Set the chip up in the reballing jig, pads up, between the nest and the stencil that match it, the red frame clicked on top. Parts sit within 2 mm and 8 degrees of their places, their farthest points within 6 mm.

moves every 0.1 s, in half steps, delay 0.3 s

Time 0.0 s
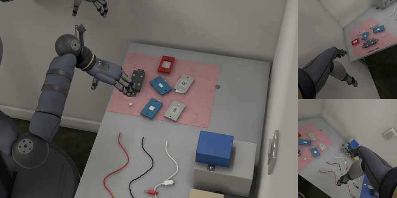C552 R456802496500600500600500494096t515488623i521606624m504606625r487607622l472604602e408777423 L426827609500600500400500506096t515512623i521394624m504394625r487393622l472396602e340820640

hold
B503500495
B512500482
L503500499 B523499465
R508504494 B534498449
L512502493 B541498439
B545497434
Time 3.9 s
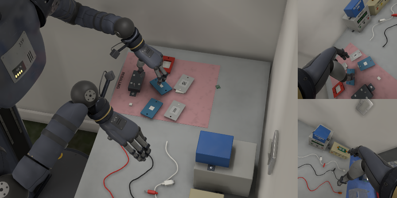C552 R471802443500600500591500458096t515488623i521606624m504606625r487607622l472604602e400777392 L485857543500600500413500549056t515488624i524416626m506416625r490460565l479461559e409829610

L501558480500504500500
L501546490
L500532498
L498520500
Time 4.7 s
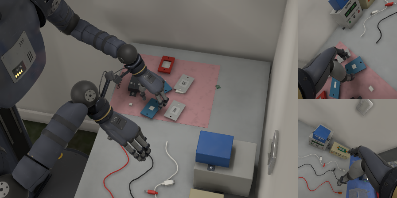C552 R471802443500600500591500458096t515488623i521606624m504606625r487607622l472604602e400777392 L485876537501600500414501552059t515490624i524416626m506416625r490460566l479461559e405834604

L500500500
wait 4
L500504498
L498508496
L496516492
L494522492
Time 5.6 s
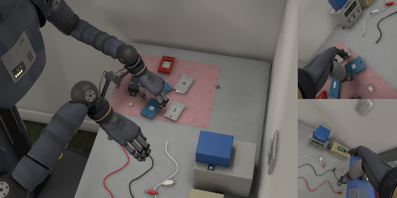C552 R471802443500600500591500458096t515488623i521606624m504606625r487607622l472604602e400777392 L485876537501600500414501552059t515490624i524416626m506416625r490460566l479461559e405834604

L496524494
L498522498
L500516500
L500510500t500495500i500504500m500504500
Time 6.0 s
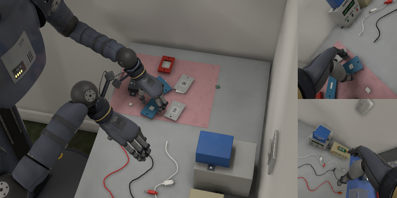C552 R471802443500600500591500458096t515488623i521606624m504606625r487607622l472604602e400777392 L484880536501600500414501552059t515490624i524416626m506416625r490460566l479461559e404835602

L500506500i500505500m500505500
Lt500495500m500505500
Lt500496500i500505500m500505500
L500500500t499500500i500501500m500501500
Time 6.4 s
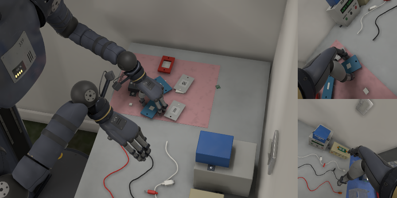C552 R471802443500600500591500458096t515488623i521606624m504606625r487607622l472604602e400777392 L484883536501600500414501552053t515487624i524419626m506419625r490460566l479461559e403835602

Lt500495500i500502500m500502500r500500499
Lt501490499i499504499m500503499r500500497l500500497
L500498500t501487498i499505499m500505498
L500490500r500500497
L500480500i500507500m500507499r500500497l500500498
L500460502500498500500i500507499l501500498
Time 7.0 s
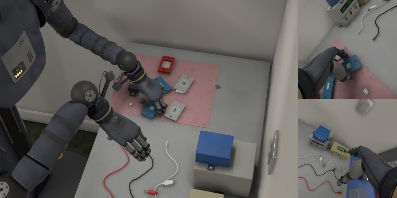C552 R471802443500600500591500458096t515488623i521606624m504606625r487607622l472604602e400777392 L484883536501600500414501552049t515485624i524421625m506421625r490460564l479461558e403835602

L496446508500494500500r500500497l501499498
L488444529500488500500m500506499r500500497l500499498
L477456553500484500500
L468474570500482500500t501487499r499499497l500500498
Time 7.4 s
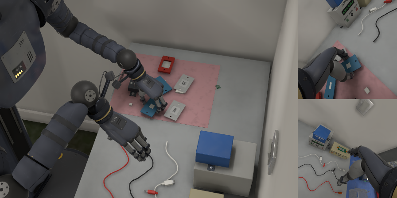C552 R471802443500600500591500458096t515488623i521606624m504606625r487607622l472604602e400777392 L484877536501600500414501551048t515485624i524422625m506422625r491460561l479460555e404834603

L464490578500482500500
L465500580500482500500l500499498
L467502580500482500500
L470502574502484500500r500498499
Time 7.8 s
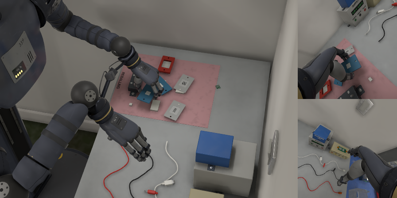C552 R471802443500600500591500458096t515488623i521606624m504606625r487607622l472604602e400777392 L479869548501600500408501540048t515485624i524422625m506422625r490459558l479459553e393829610

L472504566502484500500
L479512549500486500500
L486518533500490500500
L493518518
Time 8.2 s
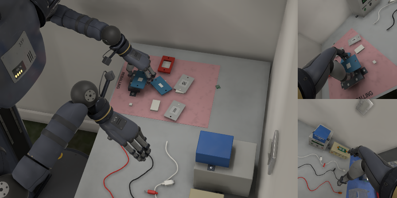C552 R471802443500600500591500458096t515488623i521606624m504606625r487607622l472604602e400777392 L471869566501600500404501527048t515485624i524422625m506422625r490458556l478458551e380822616

L496516506
L500510500
L500504498
hold
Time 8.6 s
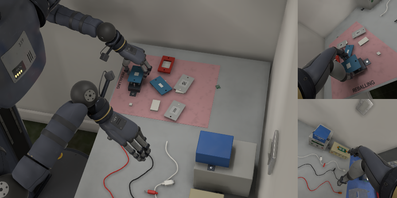C552 R471802443500600500591500458096t515488623i521606624m504606625r487607622l472604602e400777392 L469873570501600500403501523048t515485624i524422625m506422625r490458556l478458551e375820615

L500500500
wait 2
L500502498504498502500
L500506496506498504500
L498506496506498502500
